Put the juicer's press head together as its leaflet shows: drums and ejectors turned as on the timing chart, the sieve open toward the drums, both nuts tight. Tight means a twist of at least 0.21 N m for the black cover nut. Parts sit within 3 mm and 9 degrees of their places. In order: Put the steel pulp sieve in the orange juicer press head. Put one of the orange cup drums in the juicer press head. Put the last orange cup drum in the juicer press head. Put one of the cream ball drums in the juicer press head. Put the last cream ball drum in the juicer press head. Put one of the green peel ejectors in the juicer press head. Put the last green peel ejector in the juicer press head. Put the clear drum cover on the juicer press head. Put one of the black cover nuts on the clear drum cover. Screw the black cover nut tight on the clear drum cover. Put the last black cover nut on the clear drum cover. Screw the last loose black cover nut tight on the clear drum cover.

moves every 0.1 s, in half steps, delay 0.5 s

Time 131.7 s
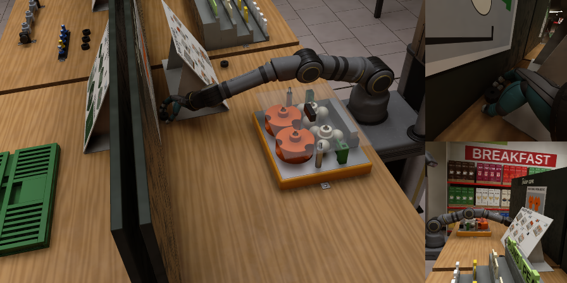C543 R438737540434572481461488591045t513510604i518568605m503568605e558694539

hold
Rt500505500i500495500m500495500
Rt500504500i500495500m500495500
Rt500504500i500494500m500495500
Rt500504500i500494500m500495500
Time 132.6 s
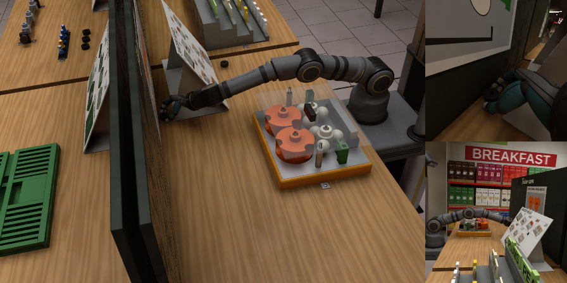C543 R438737541434572481461488591033t513516605i518561606m504562605e558693539

R500496500t500510498i499493498m500499499
R500492500t501515497i499491498m500498499
R506486494t501516497i499490498m500496499
R518478480
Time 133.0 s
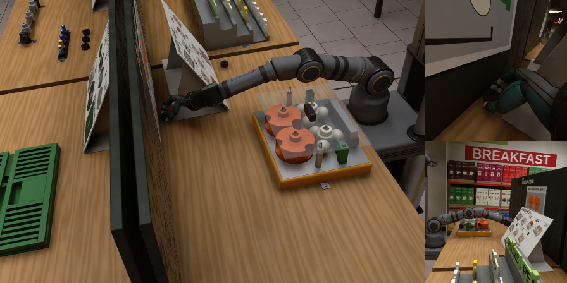C543 R438737541434572481461488591028t513517605i518558606m504556606e558693539

R533470458t501510498i500492498m500497499
R549462431500498498500
R563456415498496498500
R579452405498492496500t501511498
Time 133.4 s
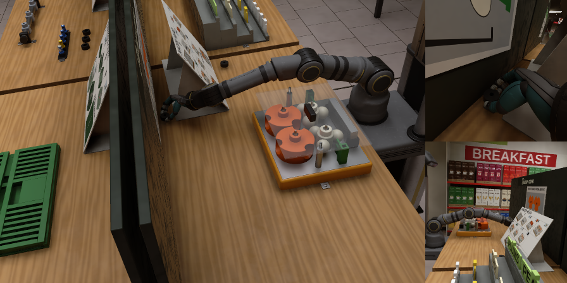C543 R438736540434572481461488591025t512518604i518557605m503556605e558693539

R591450407498490498500t501513497i499491497m500496498
R603450413500486498500t501514497i499490497
R613448420500482498500t501515496
R621448428500478498500
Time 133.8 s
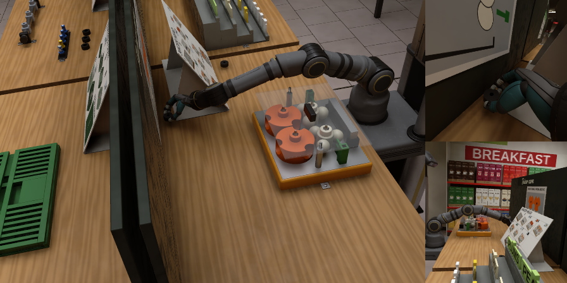C543 R443732534434573481461488591025t512518604i518556606m503556605e561688536

R627446432500476500500
R631448434500474500500t502514497
R631448436500472500500
R631450436500472500500
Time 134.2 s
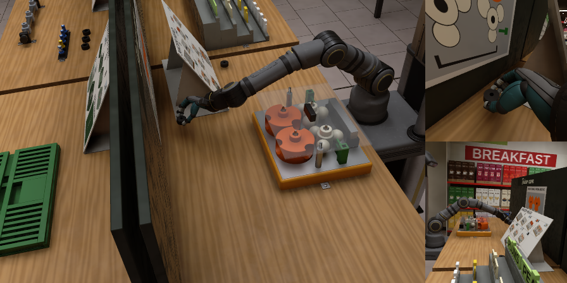C543 R458724519436573477455489589025t512518604i518556605m503555605e572675531

R631452436500470500500
R631454434500468500500
R631456432500464500500
R631458432502462500500
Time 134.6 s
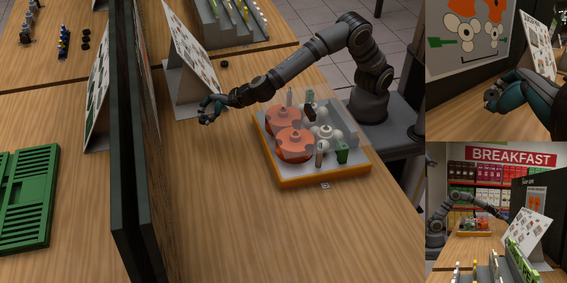C543 R477716508439572469445489582025t512518604i518556605m503555605e588662532

R631462430502460500500
R629466428502458498500
R629468428500456498500
R627470426500452498500
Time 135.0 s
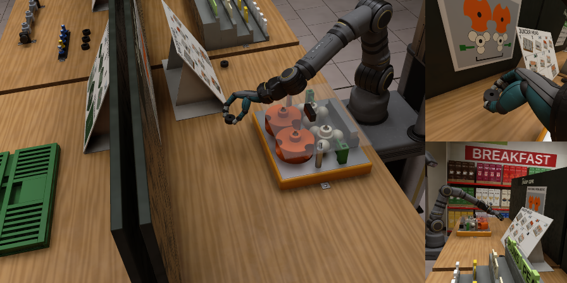C543 R498708497444572459432488573025t513518604i517556605m503555605e603654540

R629472424500450500500
R627474422500448500500
R625478424500450500500
R621482426500452498500
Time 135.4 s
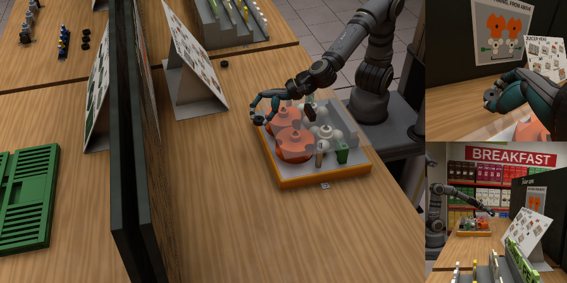C543 R518703486454572449418488557025t513518604i517556605m503555605e614651549

R603496437500458498500
R575514455500470498500
R544524473500480500500
R520520486t500510498i500493498m501498500
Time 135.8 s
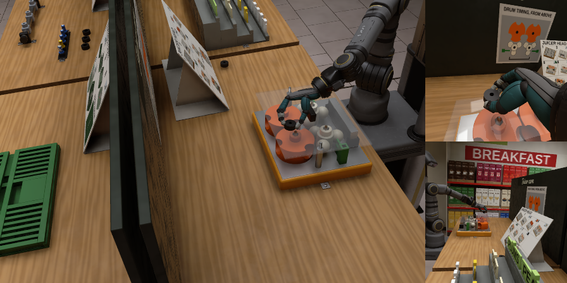C543 R539698474468572438407488533025t513518604i517556605m503555605e622652558

hold
hold
Rm500497499
hold
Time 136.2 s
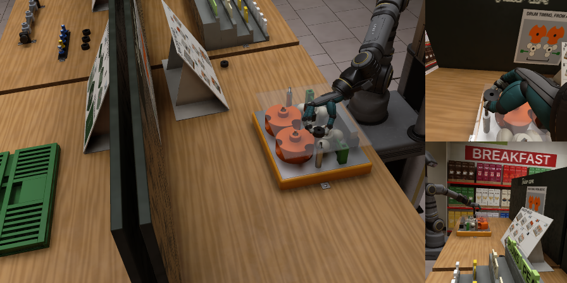C543 R555698464482572433402488514025t513518604i517556605m503555605e624652562

hold
hold
hold
Rt502511498
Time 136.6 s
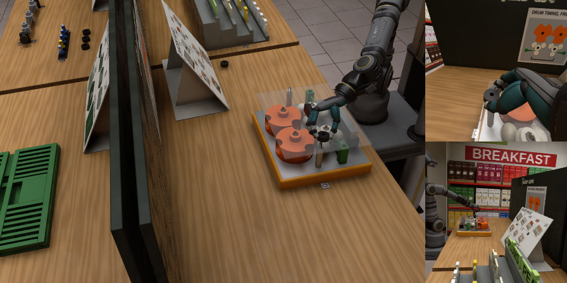C543 R557700463484572433401488510025t512518604i518556605m504556605e624652562

R496500502
hold
hold
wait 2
R496498500504500496500
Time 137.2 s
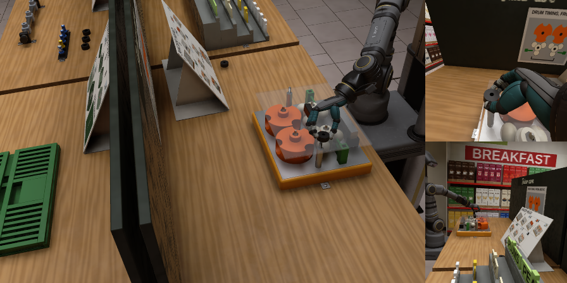C543 R557700463484572433401488510025t512518604i518556605m504556605e624652562

R494498498510500492500
R492500498512500490500
R492504498512500490500
hold
R496502500
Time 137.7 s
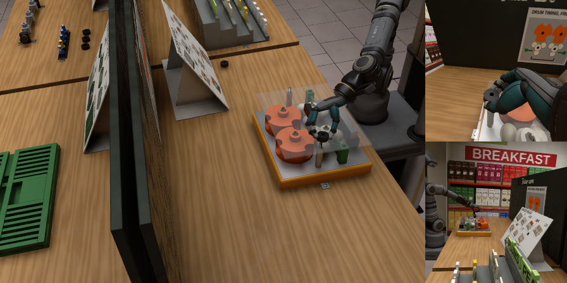C543 R556700463484572433401488510025t512518604i518556605m504556605e624652562

R498502502502500498500
hold
hold
hold
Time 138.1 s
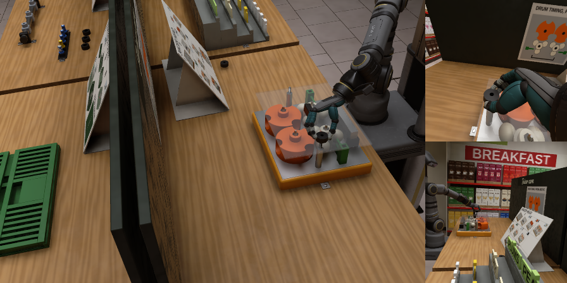C543 R556701463487577437401492510025t512518604i518556605m504556605e623652561

hold
hold
R498500500
R498504500
R498508500
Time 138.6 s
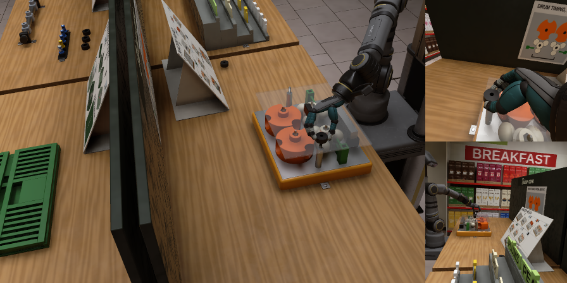C543 R556701463488578438401493510025t512518604i518556605m504556605e622652560

R498512500
R498514502
R498516502
R498516502
R498514502t503511498
R498510502
R498506500
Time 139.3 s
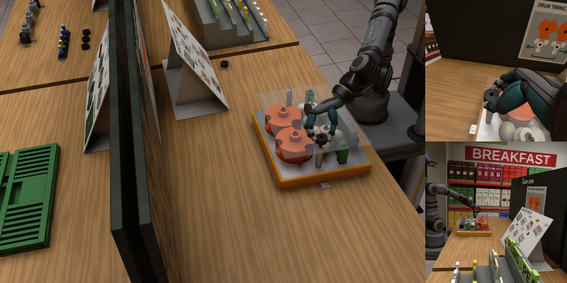C543 R556703463488578438401493510025t512518604i518556605m504556605e622652560

hold
Rt501513497i499492498
Rt501514497i499491498
Rt502515497m500497499
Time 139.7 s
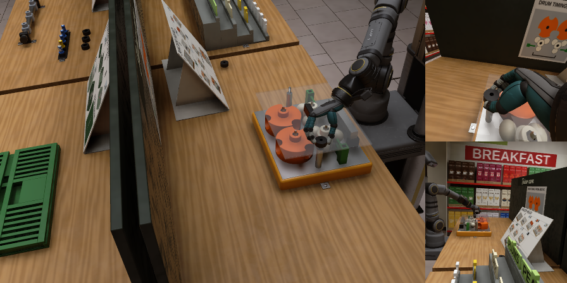C543 R556705463488578438401493510025t513518604i518556605m504556605e622652559

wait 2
Re516500490
Re526500484
Re532502480
Re534502478
Re534504478
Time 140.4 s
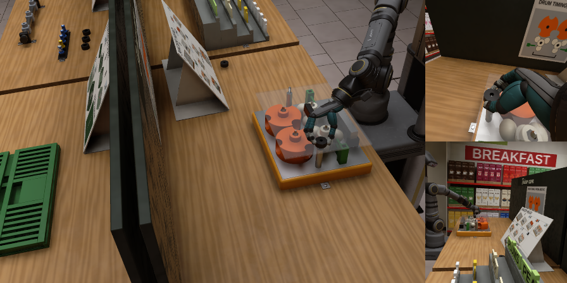C543 R556705463488578438401493510025t513518604i517556605m503555605e622652559

Re534504476
Re536506476
Re536508474
Rt501513497e536508472
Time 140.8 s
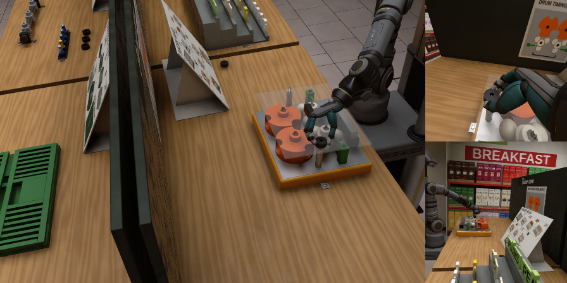C543 R556705463488578438401493510025t513518604i517556605m503556605e625652557

Rt501514497e536510472
Rt501513497e536510470
Rt501514497e536512470
Rt501513497e534514470
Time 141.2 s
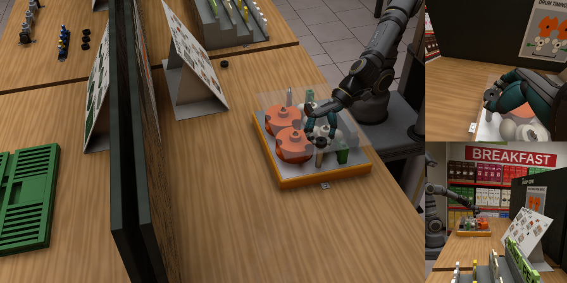C543 R556705463488578438401493510025t513518604i517556605m503556605e630652554

Rt501514497e534516470
Rt501515496i500490497e534516470
Re532518468
Rt501511498i500493498e530518470
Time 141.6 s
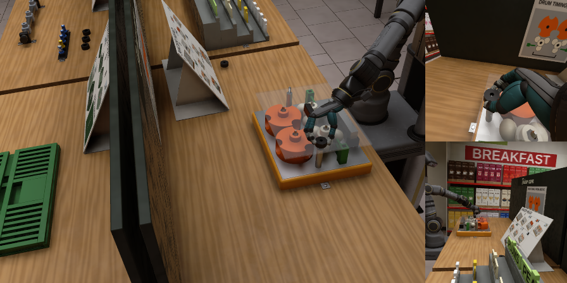C543 R556705463488578438401493510025t513518604i517556605m503556605e636654550

Rt500504500i500498500m500499500
R498500500t500499500i500501500m500501500
R498498500t500499500i499501500m500502500
R498498500502498500500t500498500i499502500m500502500
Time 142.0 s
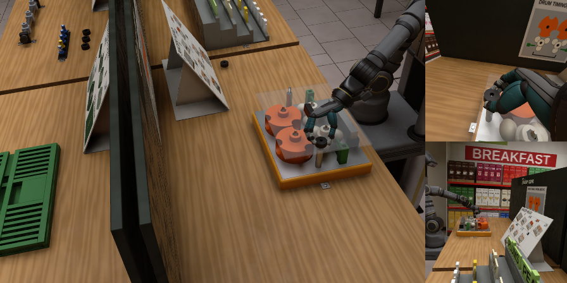C543 R556705463488578438401493510025t513518604i518556605m503556605e642656545

R498496502504492502500t500498500i500503500m500503500
R496496502508482506500t500495500i500507500m500507500
R496494502514468508500t500493500i500510500m500510500
R496496502518456512500t500496500i500508500
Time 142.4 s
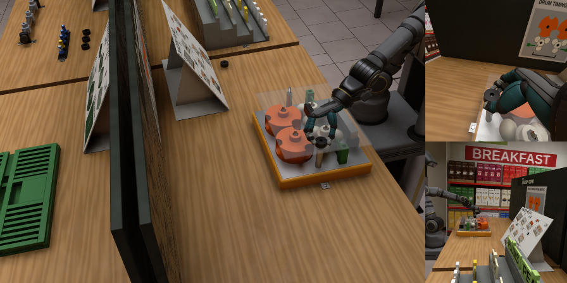C543 R556705463488578438401493510027t512517605i518557606m503556605e645658542

R496496500522446514500
R496498500526438516500
R494500498528436516500
R494502498530434516500
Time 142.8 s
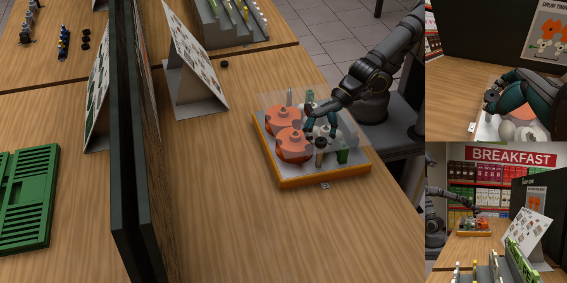C543 R556705463490579440401491504036t512513605i517562606m503562605e644658543

R496502496530434518500
R498498496528434518500
R498498496526434518500
R498496496526434518500
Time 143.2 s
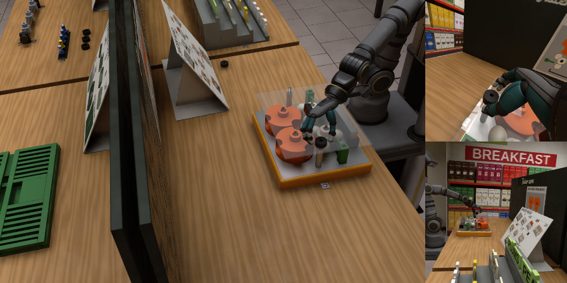C543 R556704463500586448405484475045t512510605i517568606m503568605e635654550

R498498496526432518500
R498496498524432518500
R498498498522430516500
R498498498520430514500
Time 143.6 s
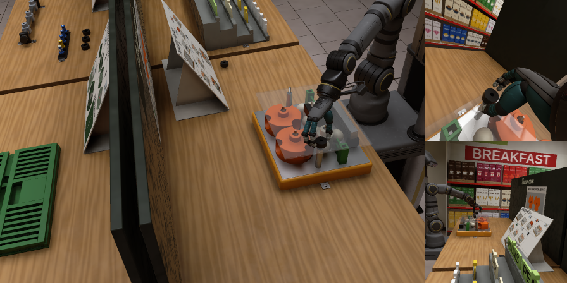C543 R556705463507593464421483441045t512510605i517568606m503568605e624652554

R500498498518430514500
R500500498516430514500
R500500498514428512500
R498500500512428510500
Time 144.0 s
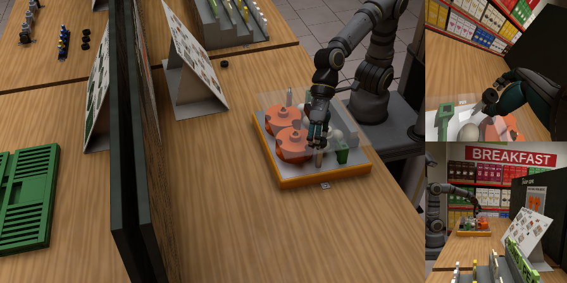C543 R556704463508598480449486415045t512510605i517568606m503568605e618651552

R498500500510428510500
R500500500506428508500
R500500500504428506500
R498502500504428504500
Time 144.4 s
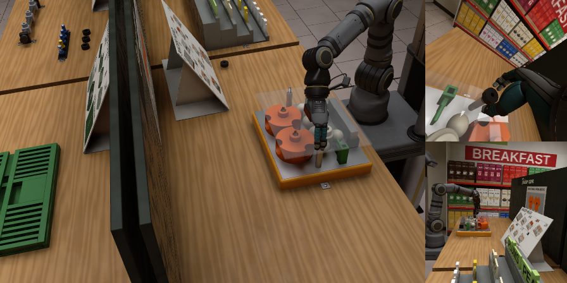C543 R556704462505600492485493401045t512510605i517568606m503568605e612652547

R498502500502426502500
R498502500500426500500
R498502502500426500500
R498502502500428500500
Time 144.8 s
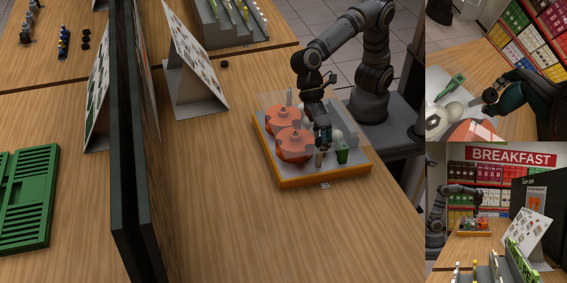C543 R556704462501600498523498403045t512510605i517568606m503568605e605654541

R498504502500428500500
R498504500500428500500
R498502502500430498500
R498502502500434498500
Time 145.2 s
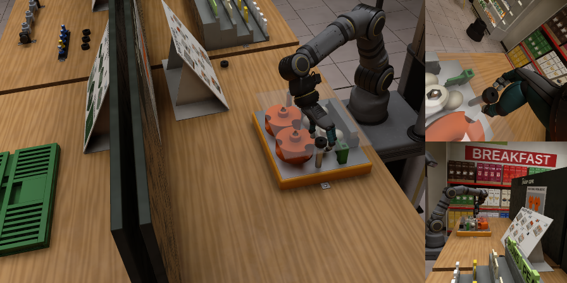C543 R556705462500600500559500419045t512510605i517568606m503568605e597657534

R498502502500446498500
R498502502500458500500
R500500502500474500500
hold
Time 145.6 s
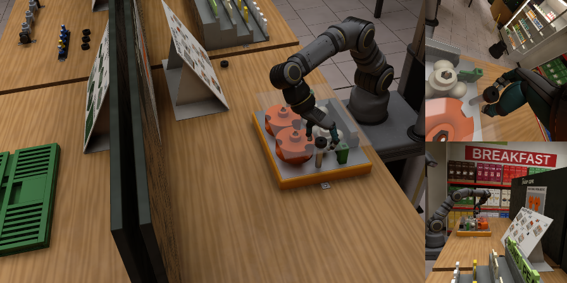C543 R555705462500600500586500448045t512510605i517568606m503568605e589663528

hold
hold
hold
R498500502500504500500t501504500i500497500m500497500
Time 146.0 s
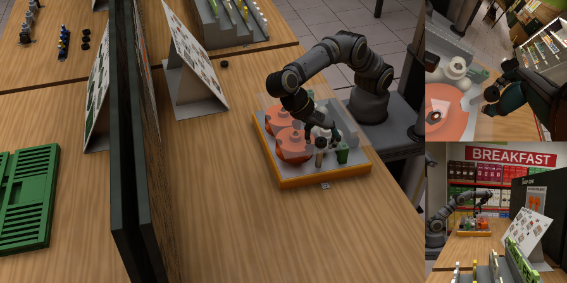C543 R555706462500600500597500475045t512510605i517568606m503568605e583670522

R498500502500508500500t501506500i500495500m500495500
R498498502500520500500m500495500
R500498502500532500500t500505500i500494500m500495500
R500498502500556500500t500504500i500494500m500495500
R500498502500580500500t500504500i500494500m500495500
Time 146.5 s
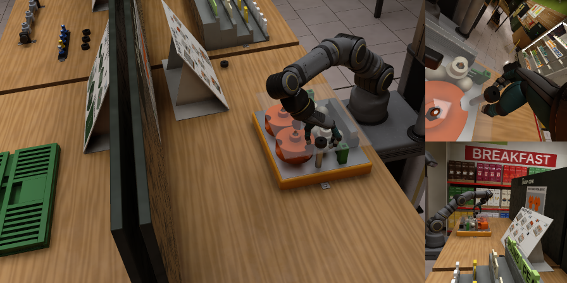C543 R555706462500600500598500479045t512511605i517568606m503568605e582671520

R500498502500608500500t500504500i500499500m500495500
R500498504500630500500t500504500m500495500
R500498504500644500500t499500500m500495500
R502498506498652500500t500501500i500498500m500499500
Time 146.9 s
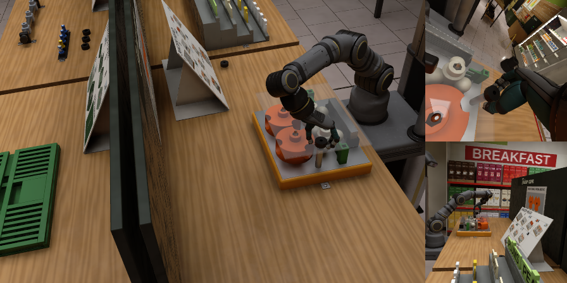C543 R555706462500600500595500468033t513517605i517562606m503562605e583670522

R502498506498654502500t501507499i500494499
R502498506498654502500t503513497i500491498m500498499
R500498504498648502500t503515496i500490497m500495498
R502498500498640502500
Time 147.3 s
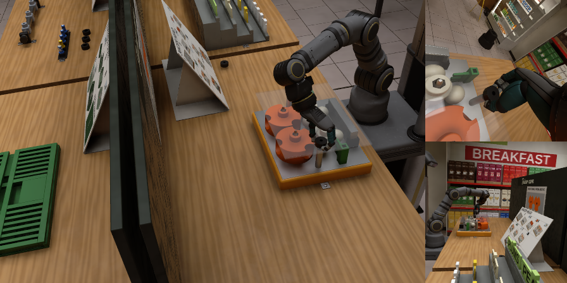C543 R555706462500600501562501422026t512520605i517561606m503556605e592660531

R502496498498634502500i499489497
R502496498498632504500t502512497
R502496496498636504500
R500496496498642506500
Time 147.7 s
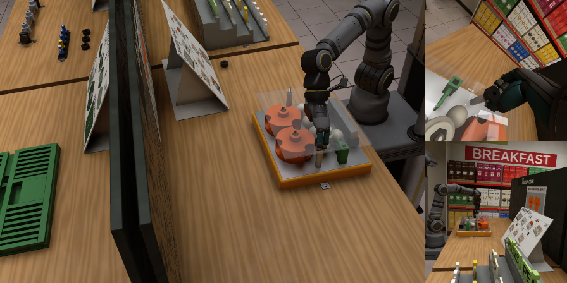C543 R556706463501600502485502401024t512522604i518559606m503557606e609653543

R498494496500650506500
R498494496500654506500
R496494496500658506500
R496494496502658506500
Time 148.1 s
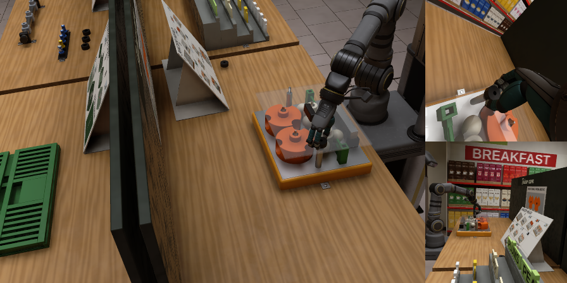C543 R556706463503600502423503436023t512522604i517559605m503557605e615652547

R498496496502650504500t505513497i500491498
R498496498504632502500
R498496498504604502500t508514497i500492498m501494498
R498496498504568502500
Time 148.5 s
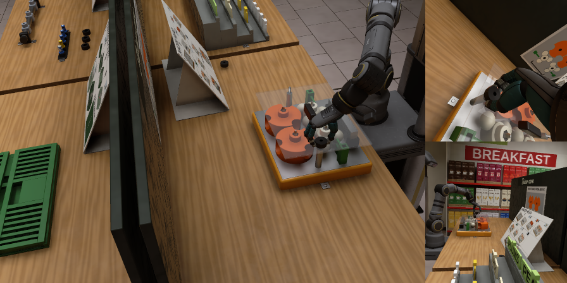C543 R556706462503600500400503510023t511521604i517558605m503557605e610653538

hold
hold
hold
hold
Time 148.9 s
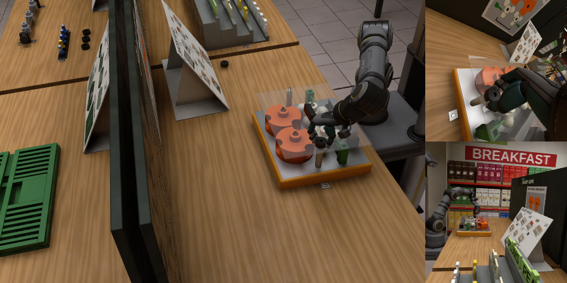C543 R556706462501600499435502576024t509521604i517558605m503557606e600662520

hold
R498500502
hold
hold
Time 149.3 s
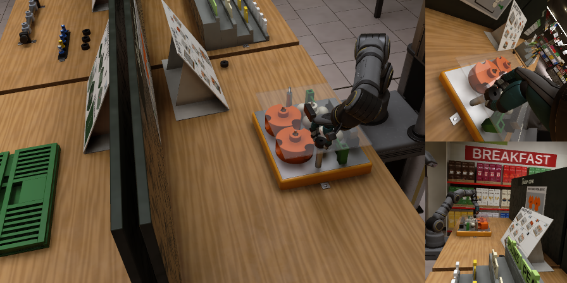C543 R556706462500600500453500588024t511522604i518559605m503557606e597668513

R496498500
hold
R498500502
hold
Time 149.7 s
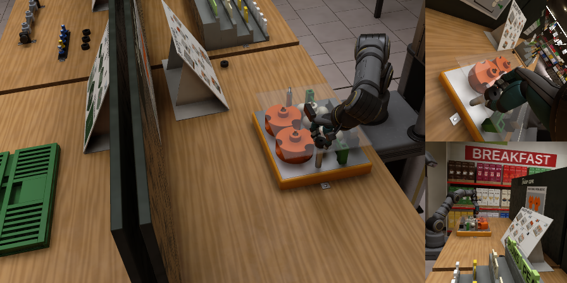C543 R556706462500600500454500589024t511522605i518559605m503557606e597668513

hold
hold
R494496498500498500500t505512497m500495498
R494494498500492500500t502505499i500496499m500498499
R494494498500484500500t499500500i500501500m500501500
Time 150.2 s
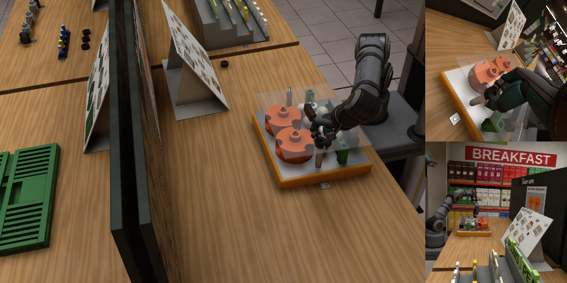C543 R556706462500600500454500589024t512522605i518559605m503557606e597668513

R494496498500474500500t500499500i500501500
R496496500500450498500t500498500i500501500m500501500
R498498500500424498500t501498500i500502500m500502500
R500498502500394500500t501496500i500504500m500503500
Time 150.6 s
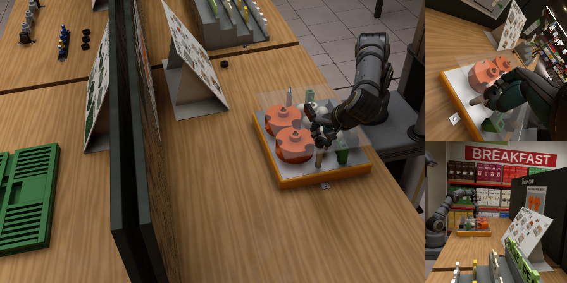C543 R557706462500600500454500589023t513522605i518559605m503556605e598668514

R500498504500372500500t500494500i500505500m501507499
R500498506500358500500i500503500
R502498506500352500500m500503500
R502498504500350500500
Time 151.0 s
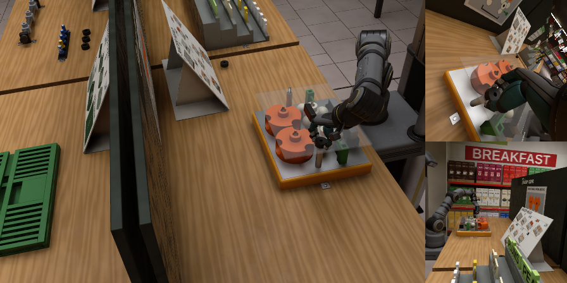C543 R556706462500600500443500582027t512520605i518561606m503559606e599665516

R500498504498350502500
R498498504498354502500
R496496504496360502500
R494494504496366502500
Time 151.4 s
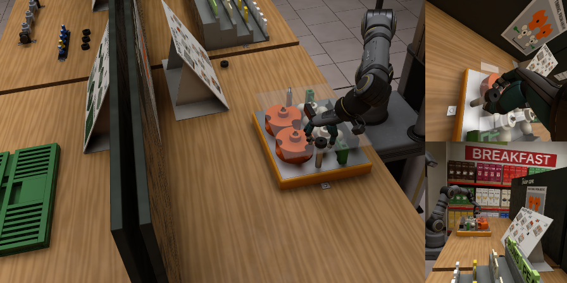C543 R556706462501600500406501534038t513515605i518565606m504565605e605656530

R492492502494370502500
R492492500494366500500
R492494498494360500500
R492494498494352498500
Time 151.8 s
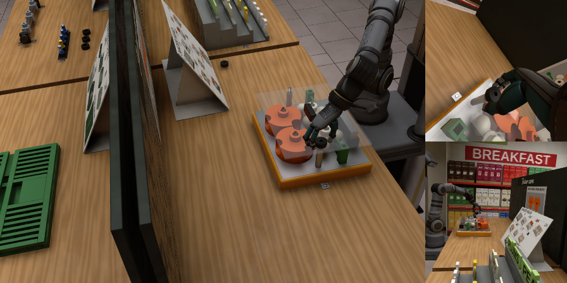C543 R557707462502600502410503456039t513514605i518565606m503565606e614652545

R494494496494348498500
R494496498494346498500
R496496498496346496500
R498498500498354496500
